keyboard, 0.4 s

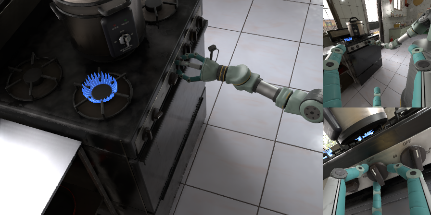R -48 1117 1032, -93 0 37, 20 83 51, 43, tips 0 -29 146, 26 17 146, -24 13 145. L 411 926 196, -32 7 94, 86 -38 32, 142, tips 0 82 147, 71 -41 147, -71 -41 147. Camera 1948, -9 80 60, 99 11 0

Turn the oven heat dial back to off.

R> d19 r1 s9 k1 z7 thumb 0 -20 6 index 24 17 11 middle -25 11 10
